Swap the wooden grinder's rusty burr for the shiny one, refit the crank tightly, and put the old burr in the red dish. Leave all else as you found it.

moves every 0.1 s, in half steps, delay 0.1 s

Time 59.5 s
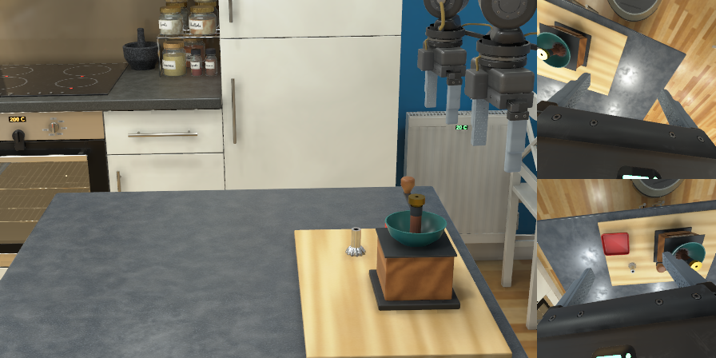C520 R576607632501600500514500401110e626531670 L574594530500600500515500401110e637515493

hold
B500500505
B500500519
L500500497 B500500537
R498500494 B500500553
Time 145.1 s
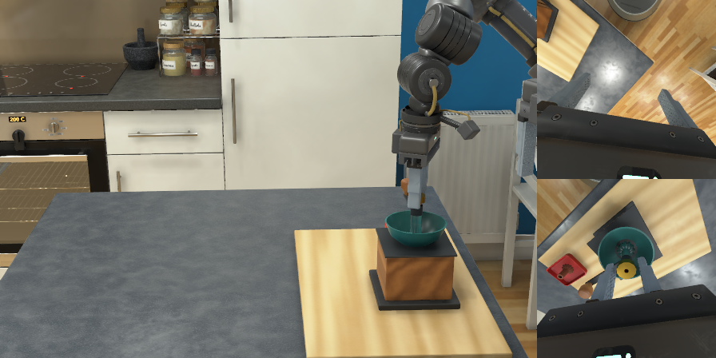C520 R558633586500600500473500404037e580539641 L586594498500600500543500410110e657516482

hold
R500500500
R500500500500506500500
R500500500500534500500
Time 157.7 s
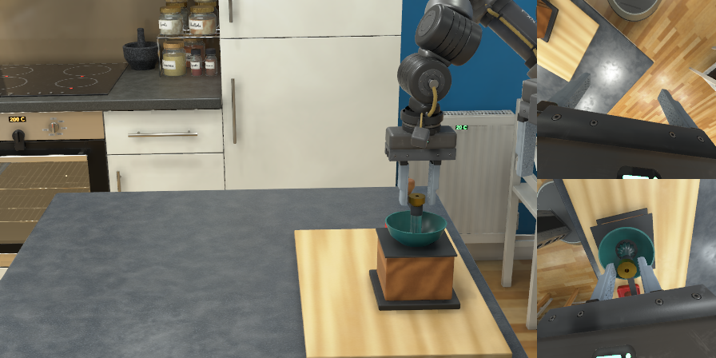C520 R558633586500600500401500485037e579541641 L586594498500600500543500410110e657516482

R500500500500378500500
R500500500501380502500
R500498500501404502500
R500498500500432500463e497502500
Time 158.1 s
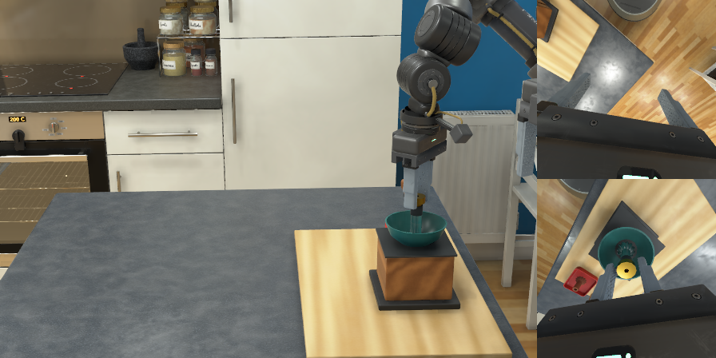C520 R558633586500600500457500410037e580540641 L586594498500600500543500410110e657516482

R502500499502464499500
hold
R500500500500498500500
R500500500500506500500
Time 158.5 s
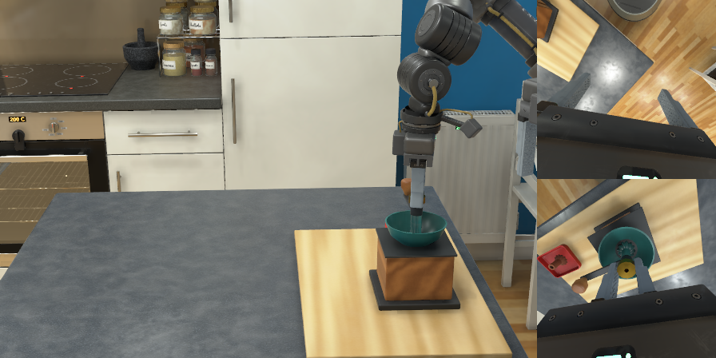C520 R558633586500600500478500402026e580540641 L586594498500600500543500410110e657515482

R500500500500534500500
R500500500500568500500
R500500500500598500500
R500500500500614500500e498506504
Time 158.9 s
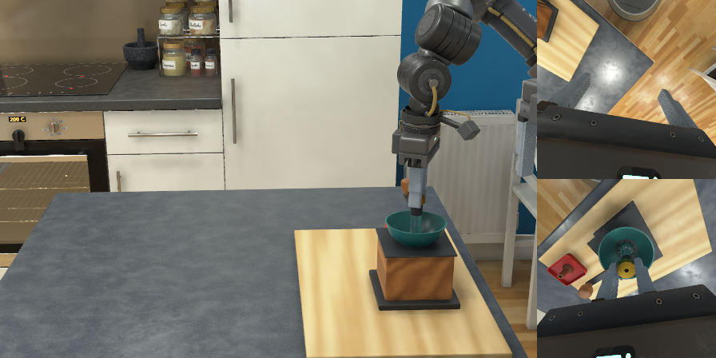C520 R558633586500600500448500415026e580540640 L586594498500600500543500410110e657515482

R500500500497622500500
R500500500497624500500
R500500500498622501500
R500502500500622500500e495504504
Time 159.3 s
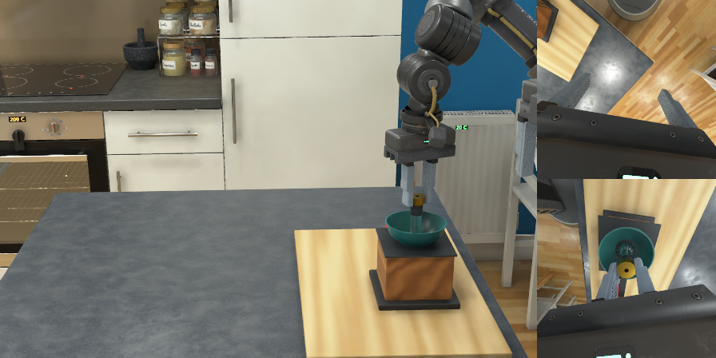C520 R558633586500600500403500474026e579541641 L586594497500600500543500410110e657516482

R500502500498622501500
R501502502498624501500
R501502502497624500500
R503502500497624500500e496508505
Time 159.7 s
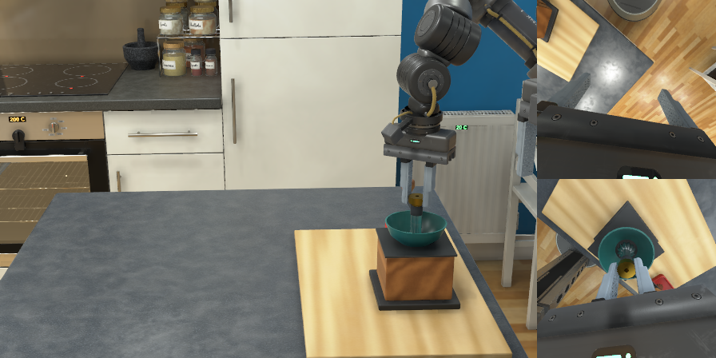C520 R558633586500600500426500567026e579541641 L586594498500600500543500410110e657516482

R503502500499622498500
R503502500499624498500
R502502499497624500500e496508505
R502502499497622500500
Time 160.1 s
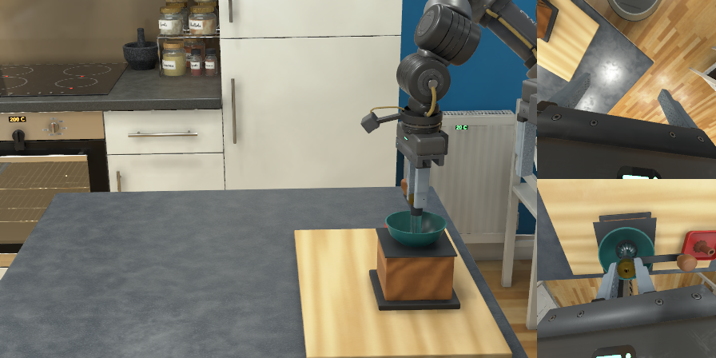C520 R558633586500600501505499600026e579541641 L586594498500600500543500410110e657515482

R502502499497622500500
R502502499497622500500e498506507
R502502499497624500500
R502502499497624500500
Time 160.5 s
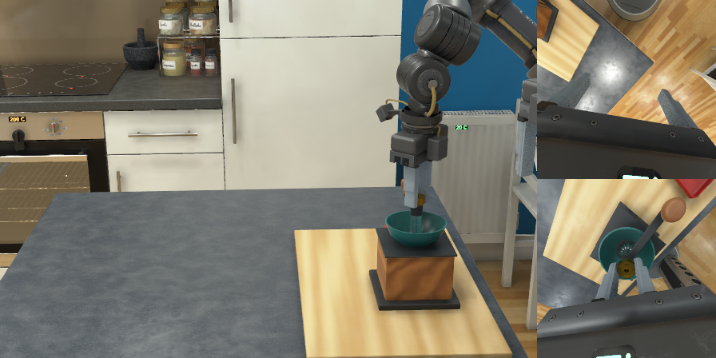C520 R558633586500600501573499568026e578542641 L586594498500600500543500410110e657515482

R502502499498624501500e498508507
R502502499498624501500
R502502499498622501500
R502502499498620501500
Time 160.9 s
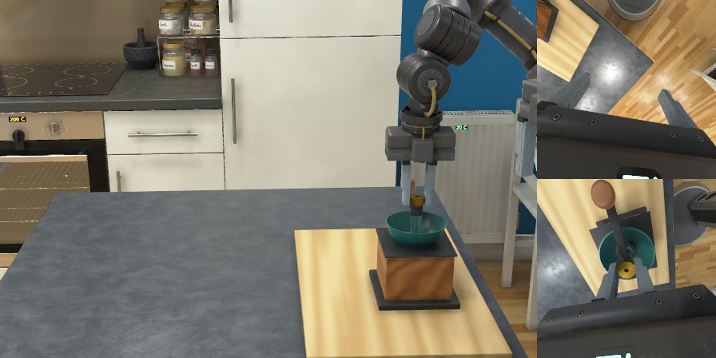C520 R558633586500600500599500486026e578543642 L586594498500600500543500410110e657516482

R502502499498608501500
R500502500498590501500e496506505
R500502500498554501500
hold
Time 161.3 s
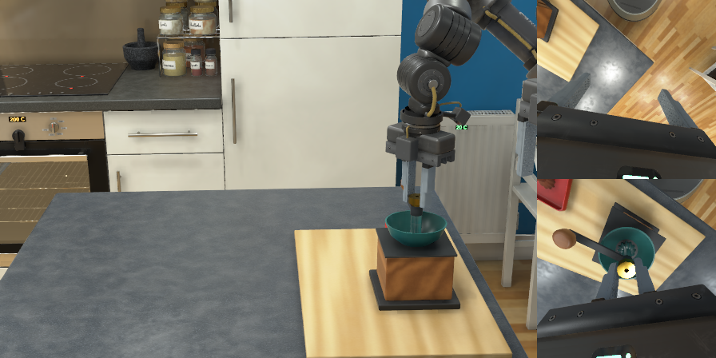C520 R558633586500600500557500418026e578543642 L586594498500600500543500410110e657515482

hold
hold
R500502500498498501511
hold
hold
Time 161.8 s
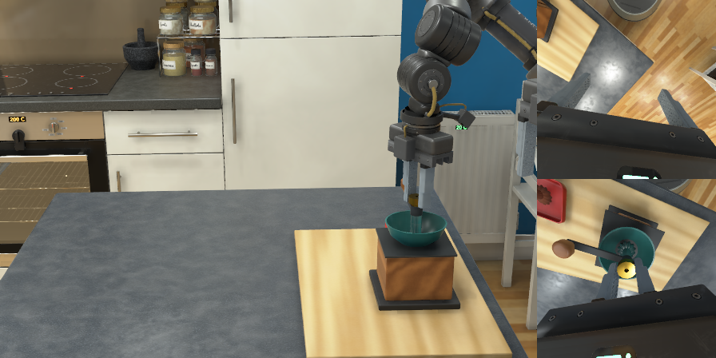C520 R558633586500600500553500415026e578543642 L586594498500600500543500410110e657515482

hold
R500498497500478500500
R500498497500438500500
R500498500500404500500
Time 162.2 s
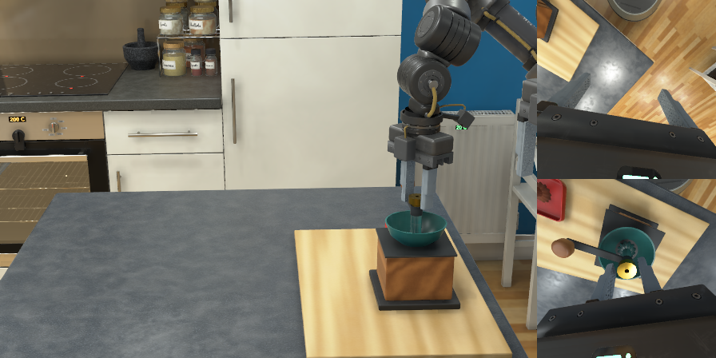C520 R558634586500600500563500422037e578543642 L586594498500600500543500410110e657515482

R500498500501388502500e500500500
R500500500501386502500
R500500500501382502500
R500500500501382502500
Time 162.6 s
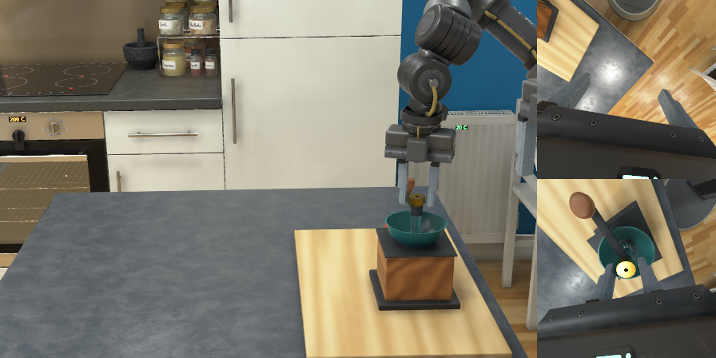C520 R558633586500600500598500479037e578543642 L586594498500600500543500410110e657515482

R500498500503382500500e500500500
R502500499502384499500
R500500500500384500500
R500500500500384500500
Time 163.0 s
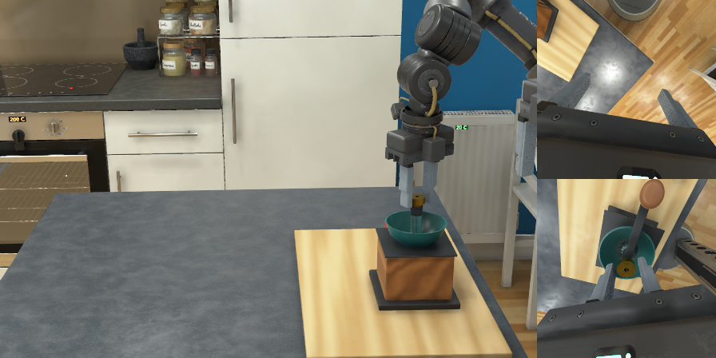C520 R558633586500600500574500567037e578543642 L586594498500600500543500410110e657516482

R501500502501382502500
R502500499501384502500e499498498
R502500499501384502500
R500500500500384500500
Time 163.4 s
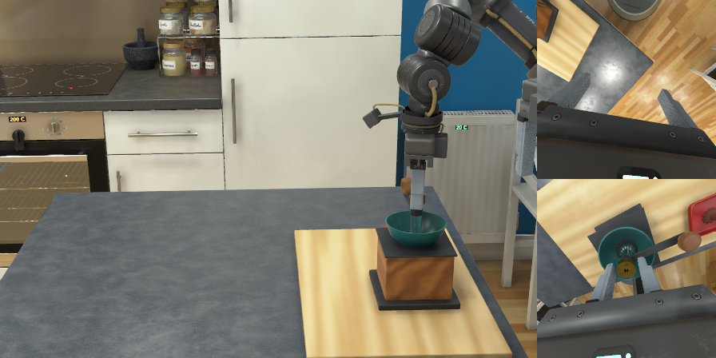C520 R558633586500600500499500600037e578542642 L586594498500600500543500410110e657515482

R500500500500384500500
R500500500500384500500e500500500
R500498500501384502500
R500498500501398502500
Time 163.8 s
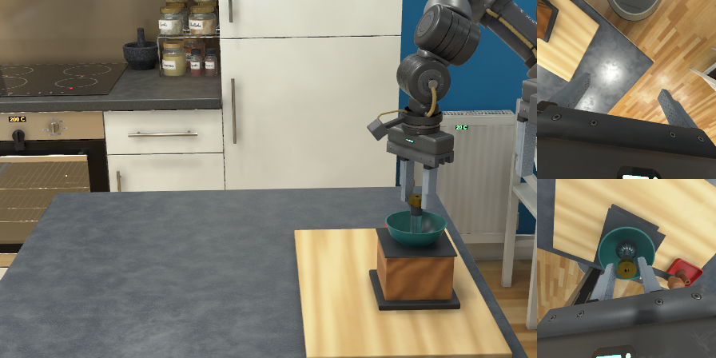C520 R558633586500600500425500566037e579541641 L586594498500600500543500410110e657515482

R500500500500422500500
R500500500500450500463
R500500500500478500500
hold
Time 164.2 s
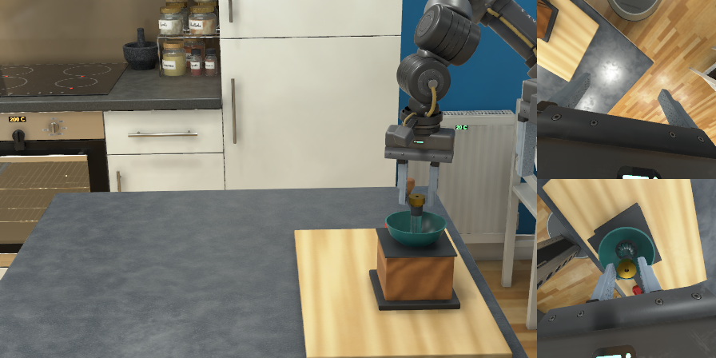C520 R558633586500600500403500524037e579541641 L586594498500600500543500410110e657515482

hold
hold
hold
R502500499500518500500e497506502
R502500499500548500500
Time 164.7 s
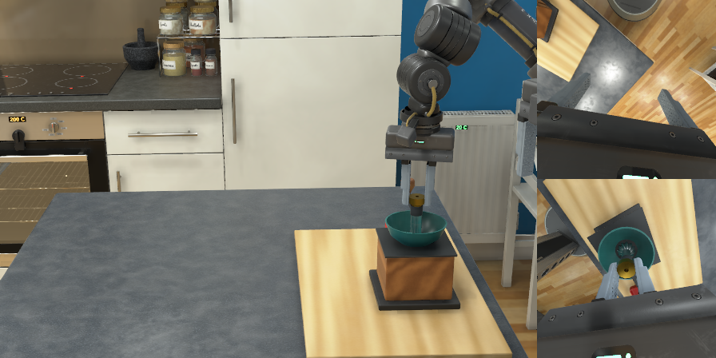C520 R558633586500600500403500523026e579541641 L586594498500600500543500410110e657515482

R502500499500576500500
R502500499500598500500
R502500499499610498500e497506502
R502500499499612498500
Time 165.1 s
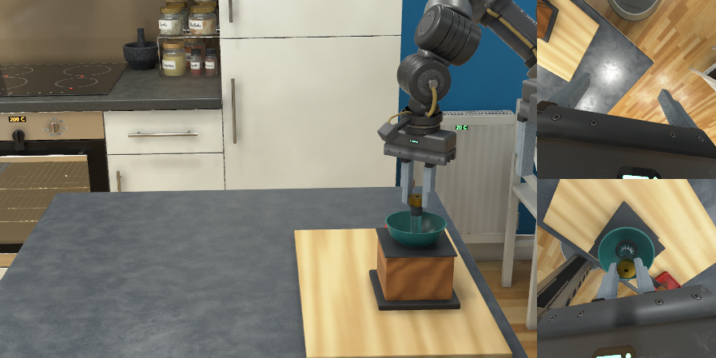C520 R558633586500600500431500573026e579541641 L586594498500600500543500410110e657515482

R502500499499612498500
R502500499497614500500
R502500499497612500500e496508508
R502500499497612500500
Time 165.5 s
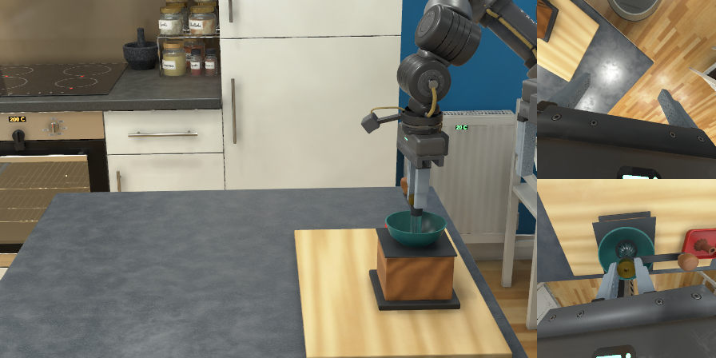C520 R558633586500600501505499600026e578542641 L586594498500600500543500410110e657515482

R502500499497612500500
R502500499497614500500
R502500499497612500500e498508507
R500500500497612500500
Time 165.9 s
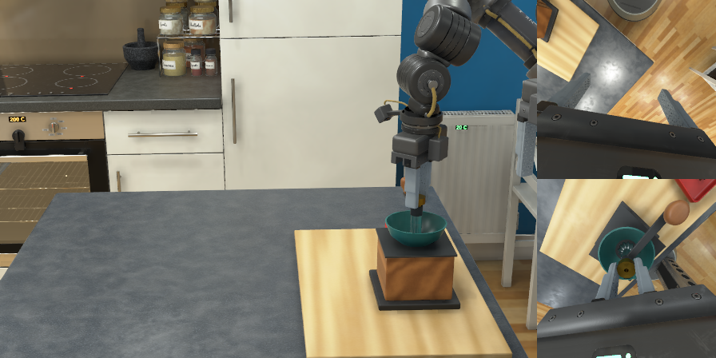C520 R558633586500600501576499565026e578542641 L586594498500600500543500410110e657515482

R500500500498604501500
R500500500498594501500
R500500500498578501500e499506506
R500500500498560501500
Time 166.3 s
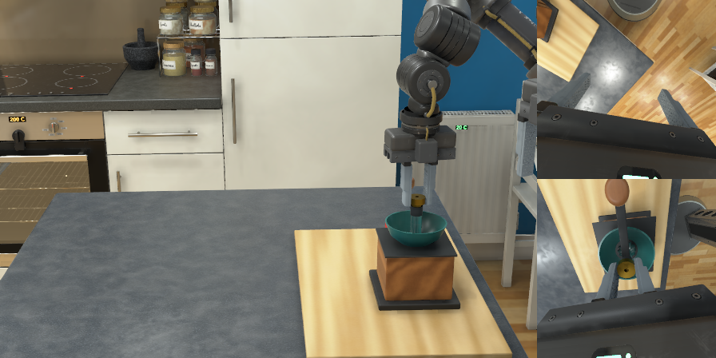C520 R558634586500600500600500500026e578543642 L586594498500600500543500410110e657515482

R500500500498552501500
R500500500498548501500
R500500500498548501500
R500500500498550501500
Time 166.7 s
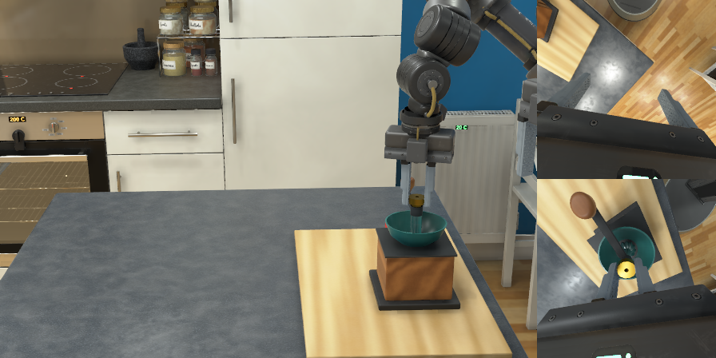C520 R558634586500600500593500463026e578543642 L586594498500600500543500410110e657516482

R500500500500546500500
R500500500500538500500
R500500500500528500500
hold
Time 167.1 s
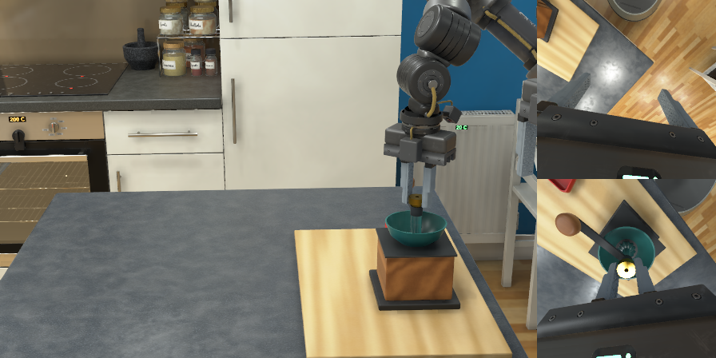C520 R558634586500600500579500439026e578543642 L586594498500600500543500410110e657516482

hold
hold
R500500500500504500524
hold
hold
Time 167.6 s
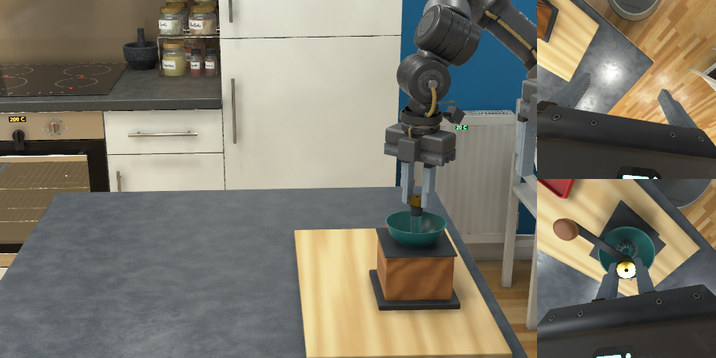C520 R558634586500600500577500436027e578543642 L586594498500600500543500410110e657516482

hold
hold
hold
R502488499e501500504
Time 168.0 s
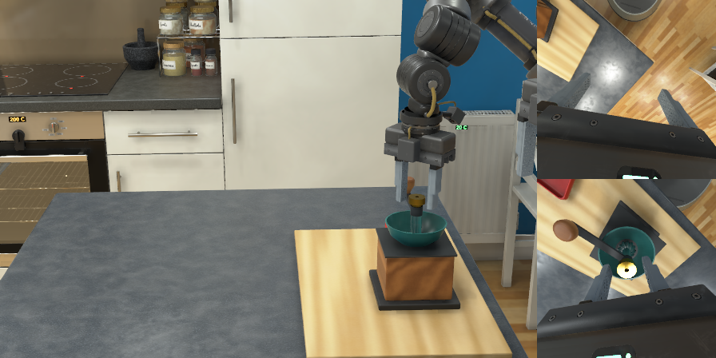C520 R558634586500600500576500435050e578543642 L586594498500600500543500410110e657516482

R502468499
R506442501
R516416501
R540408500500500500540
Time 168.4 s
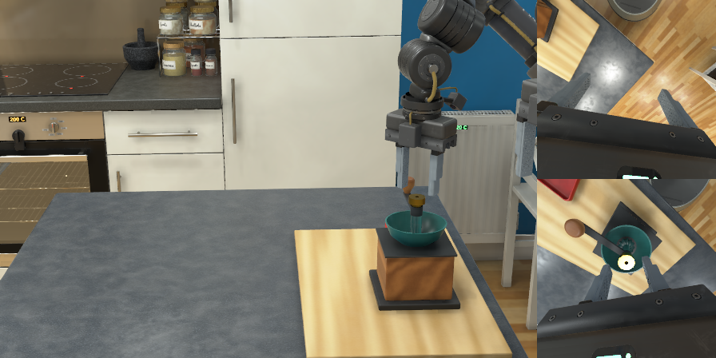C520 R559625586500600500576500435050e581540643 L586594498500600500543500410110e657515482

R573420500500500500540
R590444502500500500540
R585464503500500500540e542484523
R562480503502500499540e526494518
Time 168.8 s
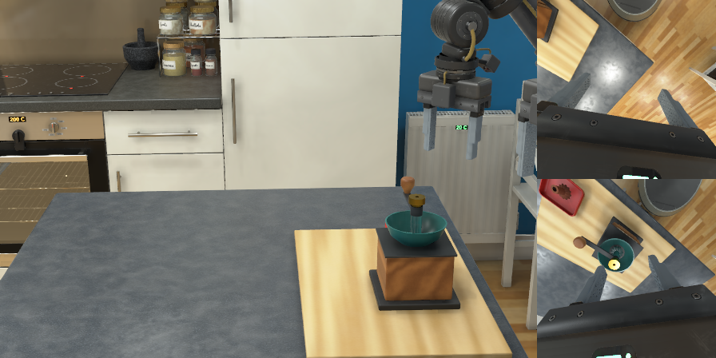C520 R575609586499600500576500435083e595532648 L586594498500600500543500410110e657515482

R538490501500500497527e516496511
R520496500e509498506
Re502500503
hold
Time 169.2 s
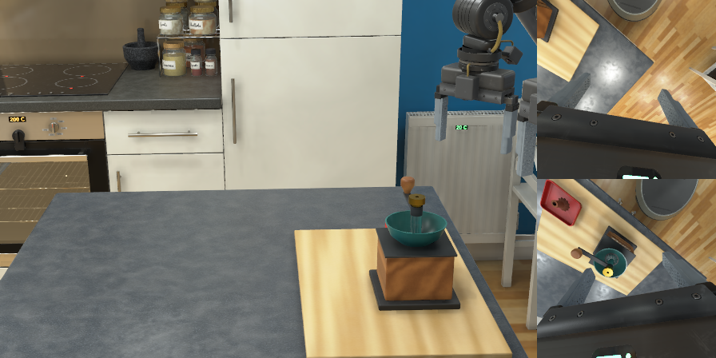C520 R581608586500600500576500435110e597531650 L586594498500600500543500410110e657515482

hold
hold
hold
hold
